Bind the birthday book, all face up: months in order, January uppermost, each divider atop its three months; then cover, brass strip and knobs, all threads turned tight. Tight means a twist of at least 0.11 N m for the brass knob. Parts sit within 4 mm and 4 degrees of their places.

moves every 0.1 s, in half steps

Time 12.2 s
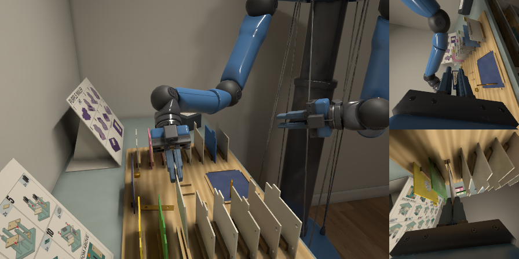C520 R487581383519564425598491518007e528555487 L558561429418524553518597484015e648569462

R477416558492508470500 L464486507503494533500
R485418560493508468500 L464488505505494534500
R506426565495506464500 L466486505505492534500
R532434570497502465500 L468486505503492533500
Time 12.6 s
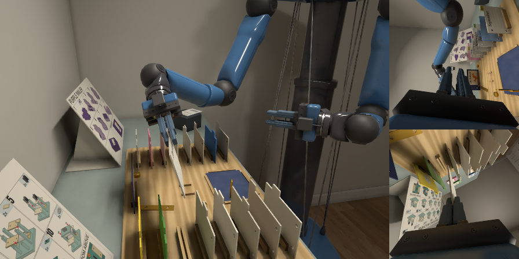C520 R484563397529555421594468512007e525557493 L549559431413501549494599487015e649569464

R551442575498500463500 L469486503503494533500
R562444575500500461500 L469486503503494533500
R564446575500500461500 L469486503503494531500
R564446575500498463500 L469488503503494531500
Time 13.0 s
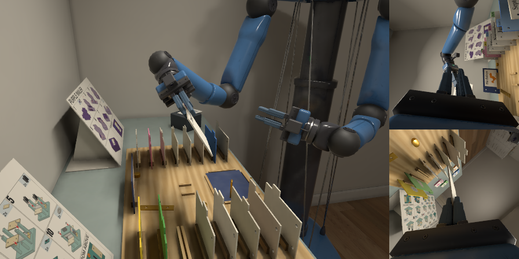C520 R497551413541545421582444511007e530562502 L542556431413478545470595488015e648569464

R566446576500498463500 L468488505505492534500
R564446575502498462500 L468486505505492534500
R556452565501498465500 L470486506504494529500
R544462552500500473500 L468484505503494525500
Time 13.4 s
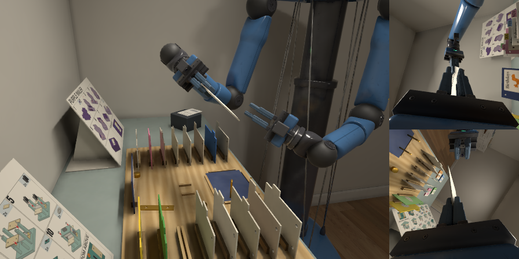C520 R510540429552533421565425511007e536565509 L535553433420455539448585490015e643569461

R526478530499500484500 L465480511501496516500
L462476516500498508500
L464478517501500504500
L470480514
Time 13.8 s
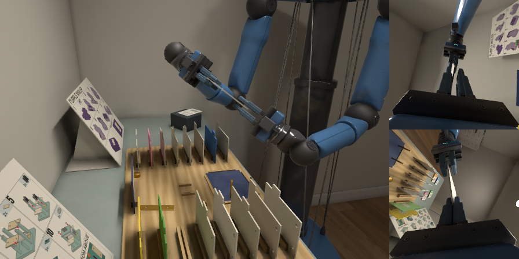C520 R513537433554529421559420511007e538566511 L527548436423448537441580489015e637567459

L484488509
hold
hold
hold
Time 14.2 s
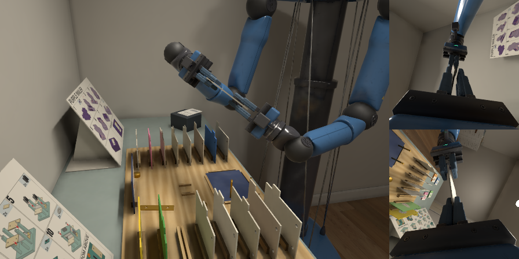C520 R513537433554529421559420511007e538566511 L525547437423448537441580489015e636567459

hold
hold
L500500500500500500484
hold
hold
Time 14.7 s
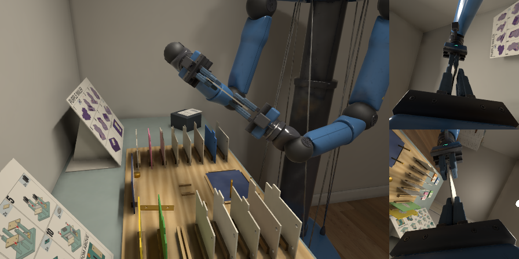C520 R513537433554529421559420511007e538566511 L525547437423448537441580489015e636567459

hold
hold
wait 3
R500500500500500500522
hold
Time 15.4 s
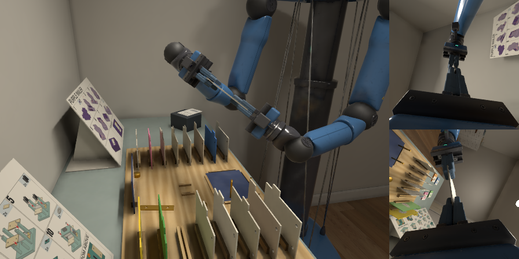C520 R513537433554529421559420511007e538566511 L525547437423448537441580489002e636567459

hold
hold
hold
hold
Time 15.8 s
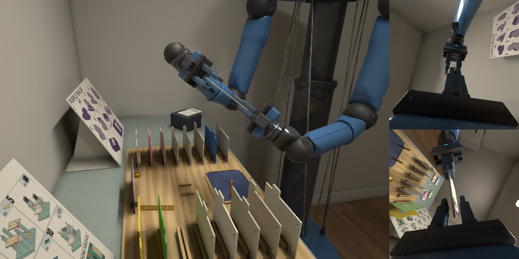C520 R513537433554529421559420511029e538566511 L525547437423448537441580489002e636567459

R493492503 L508504500
R476482507 L523516499
R463486510501500504500 L533528499501498496500
R459498510501498513500 L532538503504498493500
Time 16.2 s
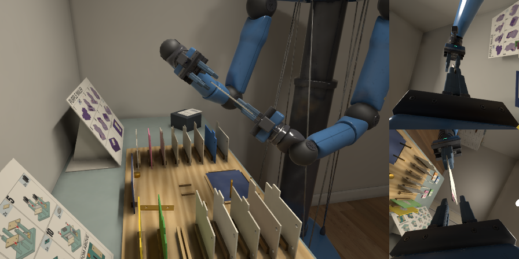C520 R508535434554530421560421511029e534565510 L529550436422449537442581489002e640568460

R460516504499498522500 L524544511507496485500
R465536499498498530500 L512550519511492480500
R468550495499498533500 L503552523513492476500
R470554496501498535500 L501554523514492474500
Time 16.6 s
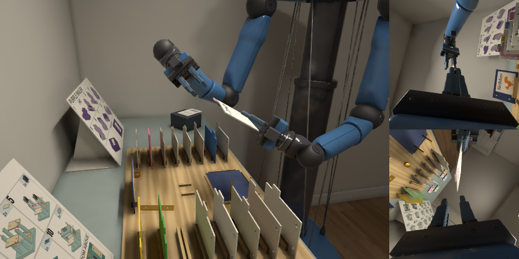C520 R500542434548540422575435513029e531564509 L532561440414458529454589494002e648569466

R470554496501498535500 L501554523514490472500
R470554498501498535500 L501554523514490472500
R474554507501498535500 L501554525514490474500
R484556525503498535500 L503556525514492474500
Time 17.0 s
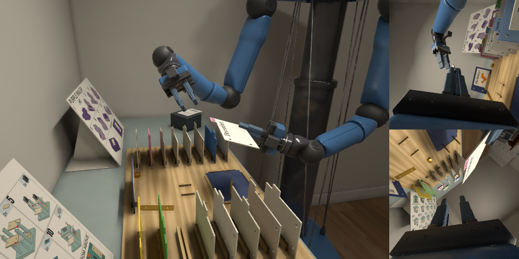C520 R494554434538551423589457514029e533565510 L532573445405474519474596501002e656570472

R494558546505496536500 L503556523514492474500
R505558564507494534500 L503554523514490474500
R511560574507494534500 L504554521513492476500
R512560576507492534500 L502554517510494482500
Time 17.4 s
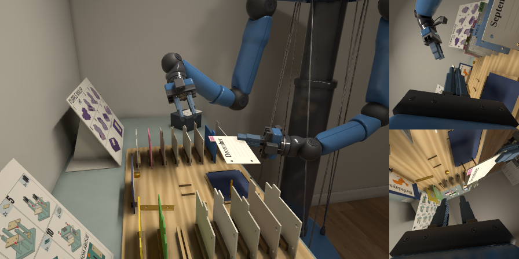C520 R494567447525563426597481517029e544568517 L533585450401491511492599511002e662569474

R511556572508492530500 L502552511504496489500
R509548561507494526500 L501544504
R506534540504496519500 L498530500500500498500
R502514517 L498514500
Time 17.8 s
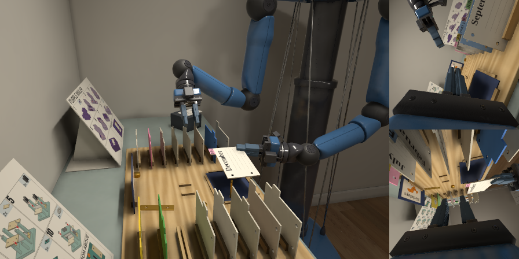C520 R496577460515570430598499521029e556570522 L533595451400496509497599513002e661569474

hold
hold
R500500500
hold
R498508508 L502500500
